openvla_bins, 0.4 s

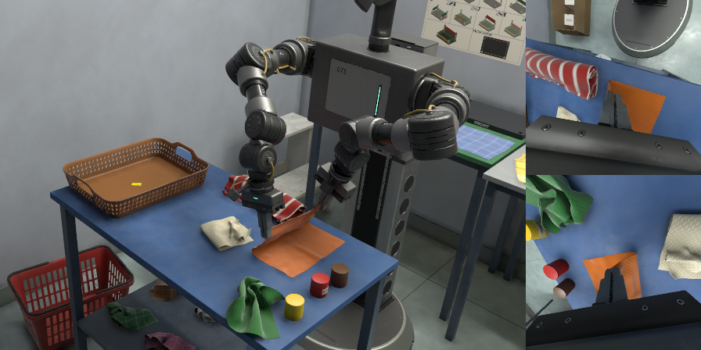R 9 153 1560, 10 94 31, -72 -14 68, 2. L 171 86 1709, -32 69 65, 65 65 -38, 2. Base. Camera 947, 7 -88 -47

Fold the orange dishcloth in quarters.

151 147 113 120 132 119 0 152 148 112 141 120 143 0 128 128 128
